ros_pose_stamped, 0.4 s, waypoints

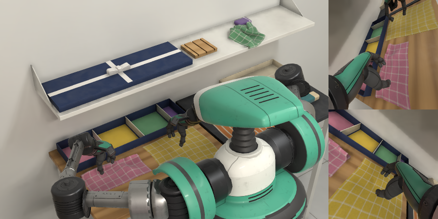R 539 -123 842, 0 9 -100, 100 0 0, 50, tips 15 14 125, 24 79 125, 6 79 126, -10 41 65, -21 39 59. L 560 179 839, -3 -3 -100, -55 84 -1, 50, tips 15 -14 124, 24 -79 125, 7 -79 125, -10 -40 66, -22 -39 60. Base. Camera -683 749 2119, 66 -44 -60, -55 -83 0
right_pose: {position: {x: 0.5391, y: -0.1232, z: 0.8417}, orientation: {x: -0.706, y: -0.707, z: -0.031, w: 0.030}}
right_gripper: {position: 0.0502}
right_thumb: {thumb_x: 0.0151, thumb_y: 0.0139, thumb_z: 0.1246}
right_index: {index_x: 0.0240, index_y: 0.0793, index_z: 0.1254}
right_middle: {middle_x: 0.0061, middle_y: 0.0790, middle_z: 0.1256}
right_ring: {ring_x: -0.0099, ring_y: 0.0407, ring_z: 0.0654}
right_little: {little_x: -0.0215, little_y: 0.0393, little_z: 0.0593}
left_pose: {position: {x: 0.5603, y: 0.1791, z: 0.8394}, orientation: {x: 0.284, y: -0.958, z: 0.013, w: 0.019}}
left_gripper: {position: 0.0499}
left_thumb: {thumb_x: 0.0149, thumb_y: -0.0144, thumb_z: 0.1243}
left_index: {index_x: 0.0237, index_y: -0.0792, index_z: 0.1250}
left_middle: {middle_x: 0.0067, middle_y: -0.0792, middle_z: 0.1252}
left_ring: {ring_x: -0.0103, ring_y: -0.0405, ring_z: 0.0662}
left_little: {little_x: -0.0216, little_y: -0.0392, little_z: 0.0599}
base: {forward: 0.0000, left: 0.0000, turn_left: 0.000}

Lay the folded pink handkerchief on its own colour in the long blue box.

right_pose: {position: {x: 0.5080, y: -0.2303, z: 0.8405}, orientation: {x: -0.707, y: -0.707, z: -0.002, w: 0.004}}
right_gripper: {position: 0.0500}
right_thumb: {thumb_x: 0.0152, thumb_y: 0.0139, thumb_z: 0.1246}
right_index: {index_x: 0.0240, index_y: 0.0788, index_z: 0.1253}
right_middle: {middle_x: 0.0061, middle_y: 0.0791, middle_z: 0.1256}
right_ring: {ring_x: -0.0100, ring_y: 0.0408, ring_z: 0.0648}
right_little: {little_x: -0.0212, little_y: 0.0393, little_z: 0.0593}
left_pose: {position: {x: 0.5412, y: 0.1463, z: 0.8396}, orientation: {x: 0.024, y: -1.000, z: 0.005, w: 0.008}}
left_gripper: {position: 0.0501}
left_thumb: {thumb_x: 0.0150, thumb_y: -0.0138, thumb_z: 0.1243}
left_index: {index_x: 0.0237, index_y: -0.0794, index_z: 0.1250}
left_middle: {middle_x: 0.0067, middle_y: -0.0793, middle_z: 0.1252}
left_little: {little_x: -0.0213, little_y: -0.0393, little_z: 0.0600}
